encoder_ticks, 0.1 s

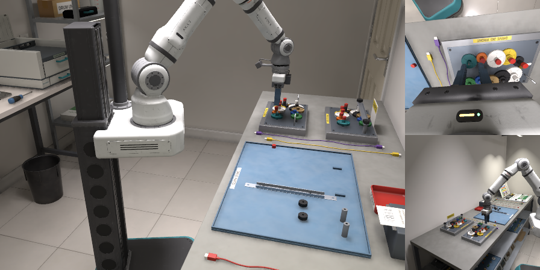R joints -19 34 105 0 42 39, 557 175 109, -1 0 -100, 33 94 0, 28. Torso joints 552. Base. Camera 174 -1234 615, 5 91 -42, 100 -5 0
1828,2432,3237,2049,2527,2487,28,552,0,0,2048

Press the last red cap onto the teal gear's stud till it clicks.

1877,2399,3292,2048,2506,2438,28,552,0,0,2048
